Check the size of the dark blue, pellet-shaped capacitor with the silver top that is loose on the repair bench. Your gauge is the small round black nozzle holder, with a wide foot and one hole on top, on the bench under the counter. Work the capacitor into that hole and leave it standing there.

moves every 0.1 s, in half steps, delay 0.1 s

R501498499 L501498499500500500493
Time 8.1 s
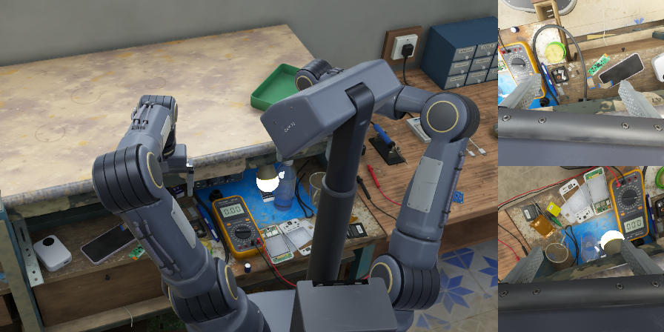C542 R542745530500600500400500491110e603675482 L460748498500600500400500491110e459666423

L510504493500496497500
L521516484503490491500
L533530477508480488500
L547542468511466486493
L552548469512454487493
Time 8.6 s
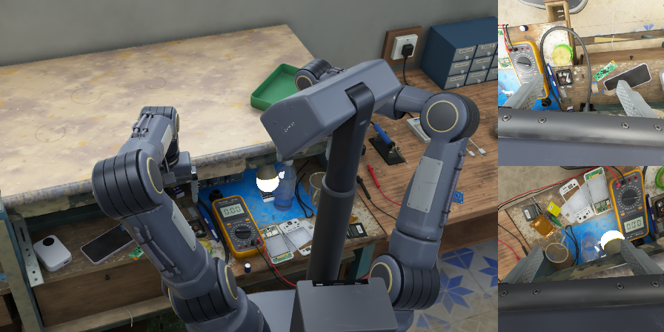C542 R543745530500600500400500491110e603675482 L465753494506600504402507480100e459666420

L546548478514446494493
L539550482514440500493
L532546487510438504493
L527542489504440507493
L525542491500440506493
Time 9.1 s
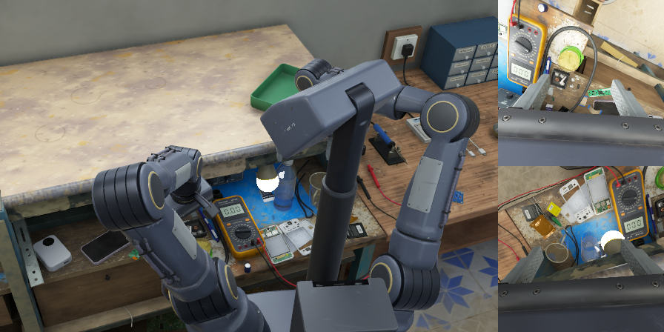C542 R543745530500600500400500491110e603675482 L476767489502598518426513435082e460667414

L525544488496438504493
L525542488490438504493
L529548487483440498493
L535550489478444488493
L538550492475452474493
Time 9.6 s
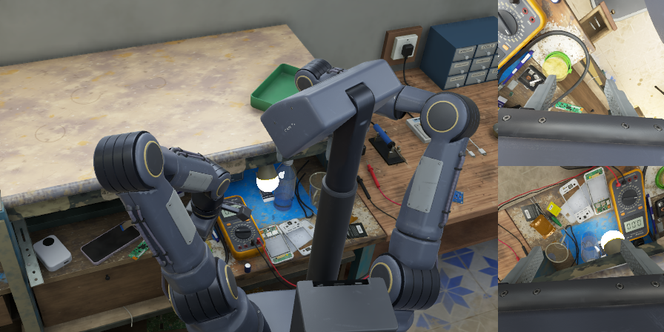C542 R543745530500600500400500491110e603675482 L483779486493600506471503404065e458666433

L540550496476460461493
L540544502482472449493
L538536506487480444493
R500500497 L536530509496486441493
L534526511500488439493
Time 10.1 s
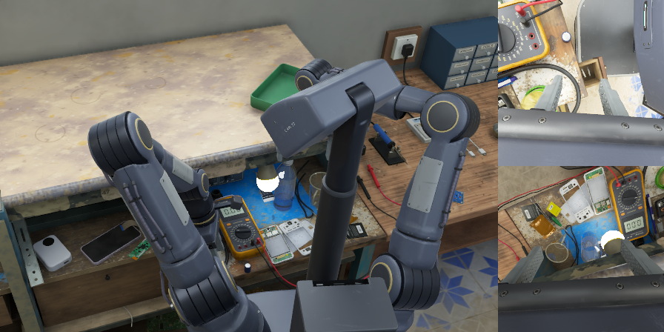C542 R543745530500600500400500491110e603675482 L494792487535593490499490401047e451673452

L531520513506490439495e394584521
L530516515508490439500e381608508
L526512514510490443500
L524510509512490447500
L521506507512492459500
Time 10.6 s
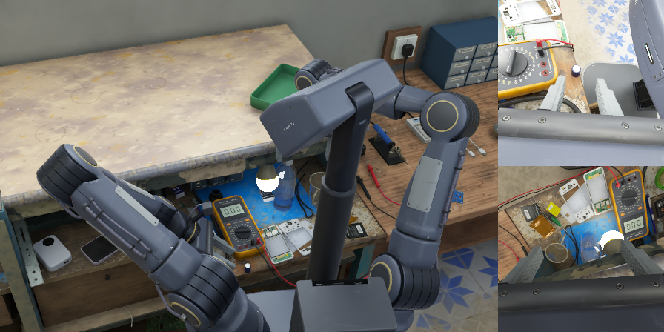C542 R542745530500600500400500491110e603674482 L502797491579561500504495400042e424696456

R501498499 L516502504509494470500
L510500501505496483500
hold
hold
L501500499
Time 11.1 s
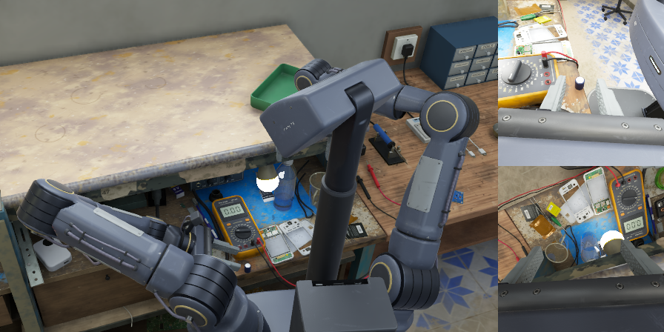C542 R542745530500600500400500491110e603674482 L505797492589544507508500400042e412715452

hold
hold
L503498497
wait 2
L503500500500500500494
L514508500
L524514501500500500493
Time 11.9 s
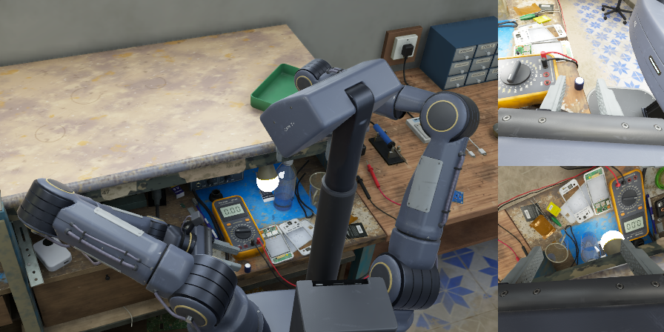C542 R542745530500600500400500491110e603674482 L505797492589544507508500400042e412715453

L531518502
L530520504
L521516501501500501493
L514510500
hold
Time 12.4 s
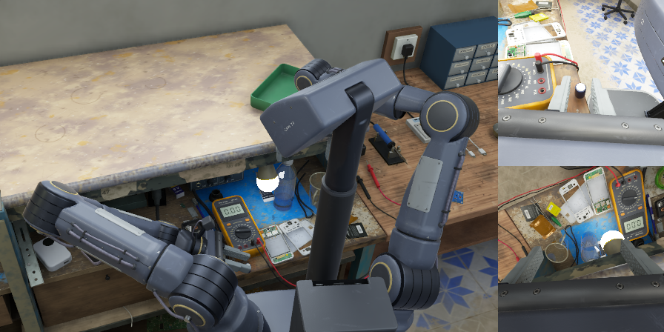C542 R542745530500600500400500491110e603674482 L512802493589544507507500400028e412722459

hold
L501500499
L501500499500500500493
hold
L501498499500500500493
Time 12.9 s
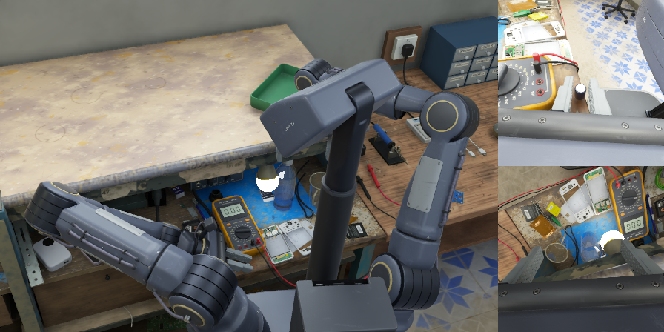C542 R542745530500600500400500491110e603674482 L513803493589545507507500400021e412723460

hold
L501498499500500500493
hold
hold
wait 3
L500482497500498500500
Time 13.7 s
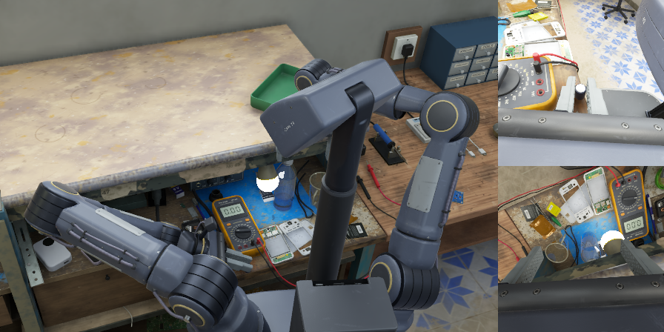C542 R542745530500600500400500491110e603674482 L513803493589544507507500400015e412723460

L498464496499494499500
L493444496496486493500
L489434497493478485500
L483436506491474475500
L478444515491470469500
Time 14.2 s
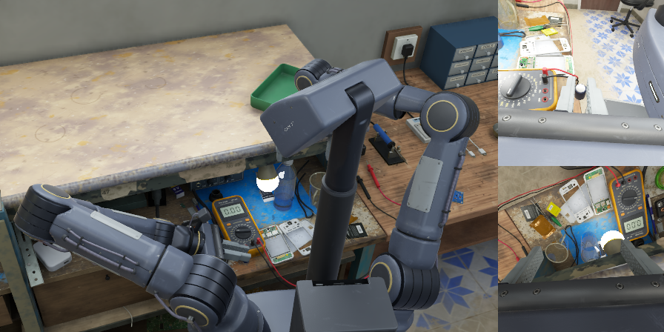C542 R542745530500600500400500491110e603674482 L511791492591538516520495402015e411716450

L472454523489470465500e474544428
L472462526488472464500
L474468530488472464500
L472472532489472462500
L471476533489474462500
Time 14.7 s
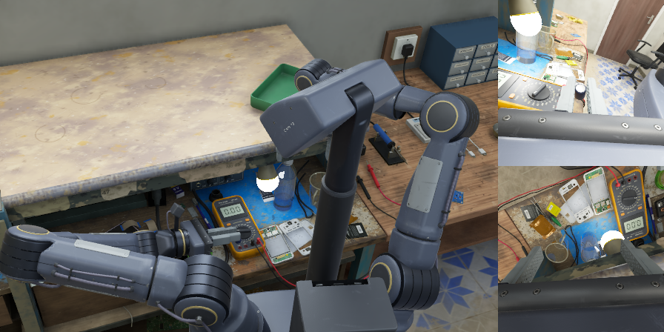C542 R542745530500600500400500491110e603675482 L503780500592511538540474412015e405726433

L470478535489478462500
L470482537488480461500
L470486543486480459500
L470490552485482461500
L468494563484486462500e502566513
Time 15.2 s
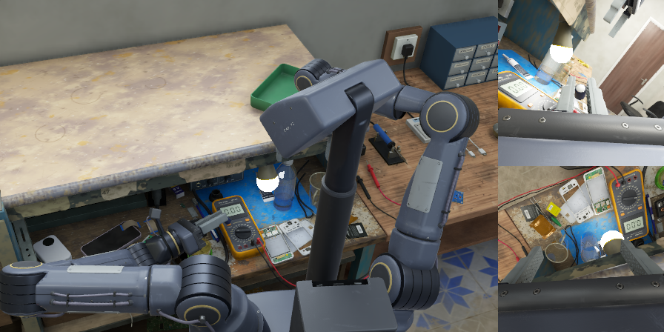C542 R542745530500600500400500491110e603675482 L494775511581484556542449425015e403743426

L468500580481490471500
L474506594481494482500
L485516597485492505500
L495522595489490523500
L502522571494488530500
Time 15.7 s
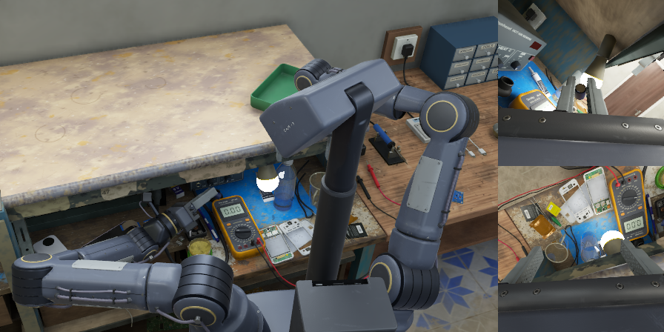C542 R542745530500600500400500491110e603675482 L487778534573483566540433438015e403752438

L503520549496488530500
L502514530499490524500
L503510517500492517500
L503504506500496508500
hold
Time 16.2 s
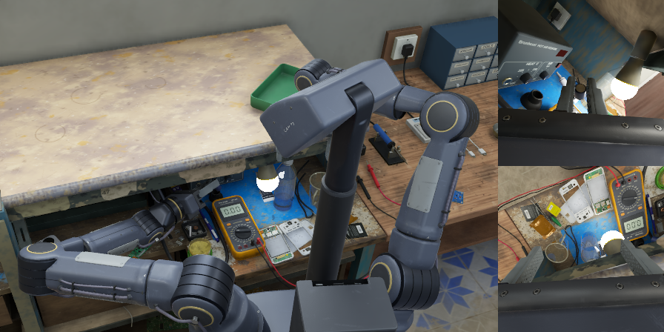C542 R542745530500600500400500491110e603675482 L488782545569499572558441444015e404752445

L501498499499500501500
hold
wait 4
L501496499
hold
hold
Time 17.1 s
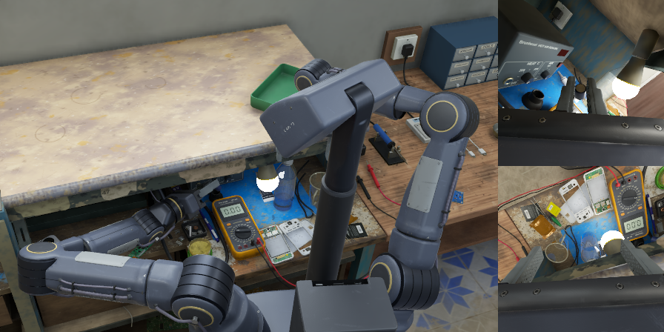C542 R542745530500600500400500491110e603675482 L487782545569500573559441444015e404752445

hold
Le501516496
Le501532487
Le501534484
Le502534486
hold
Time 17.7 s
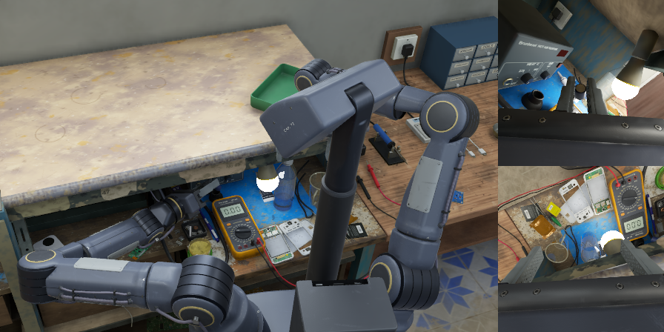C542 R542745530500600500400500491110e603675482 L488782545569500573559441444015e404756442

hold
Le503510500
hold
hold
L502502504502498504500
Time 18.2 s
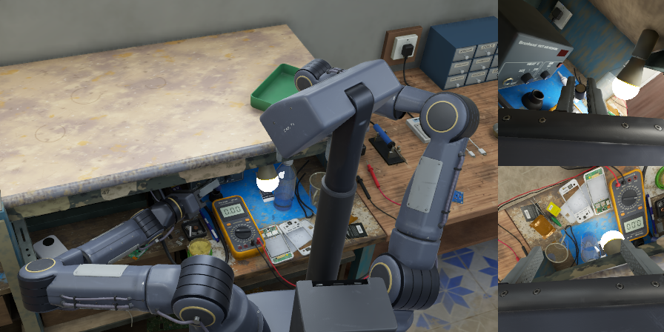C542 R542745530500600500400500491110e603675482 L487782545569500573559441444015e405760441

L502508510502494510500
L502514518502492518500
L502520524501490525500
L503522528502486530500
L503522528501486531500
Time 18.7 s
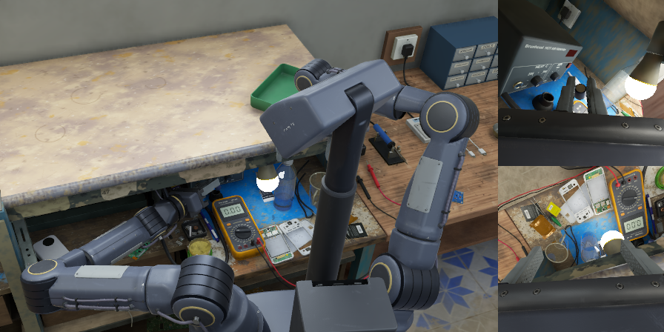C542 R542745530500600500400500491110e603675482 L487785549564508576569450447015e406763442

L501522525501486531500
L501520523501484531500
L503518517498484531500
L503516514496484530500
L502516510495482531500
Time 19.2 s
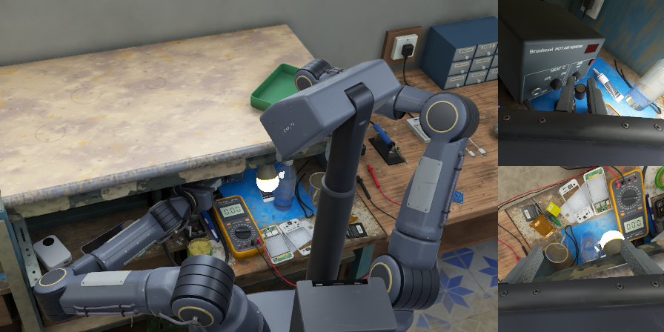C542 R542745530500600500400500491110e603675482 L488791556548525584587473458015e410775446

L502514507495482528500
L502510504495484526500
L503510503495486523500
L501506501496490518500
L500502500499494510500
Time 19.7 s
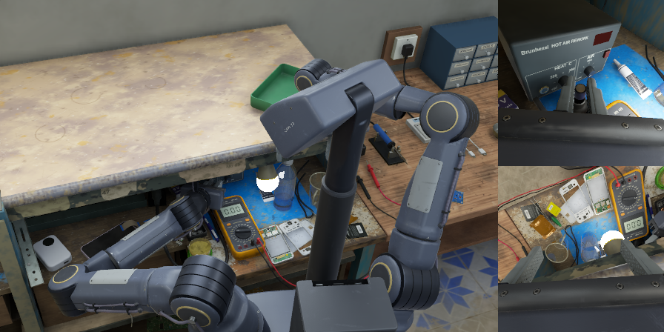C542 R542745530500600500400500491110e603675482 L488795559527538588596495473015e415781454

L501502499499496504500
L503504497
L501502499500500503500
hold
L501498499500500500500
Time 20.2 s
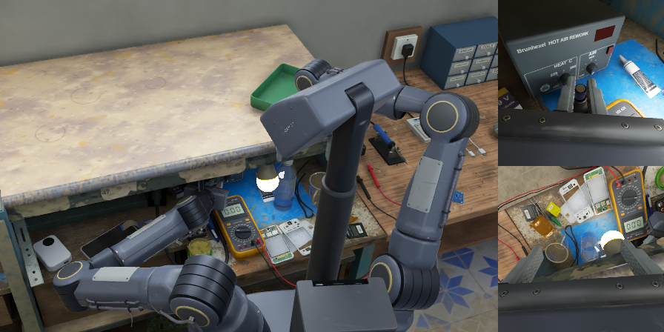C542 R542745530500600500400500491110e603675482 L488796559522541589597500476015e416782457

hold
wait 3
L501500501
L501502501
L501504499
L500504497
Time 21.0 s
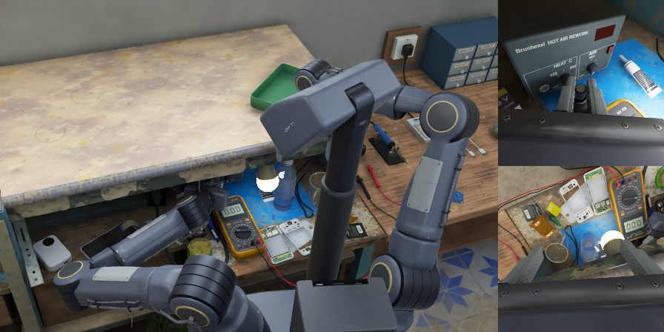C542 R542745530500600500400500491110e603675482 L488797559522541589597500476015e416782457

L501504499499500501500
L501506499496500502500
L501506499496500502500
L500506500496500502500e503502503
Le503504503
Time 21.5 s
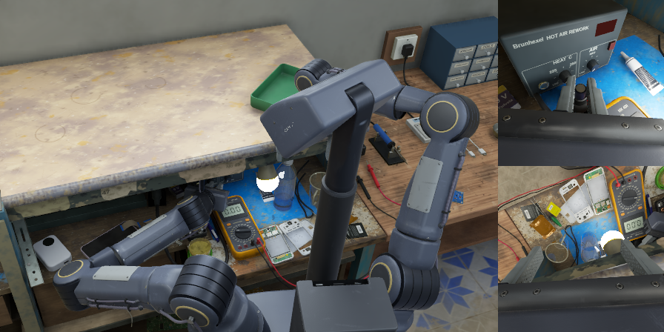C542 R542745530500600500400500491110e603675482 L488798559522543588597500476015e416781457

hold
hold
hold
L501506499
L501512499
L500516497
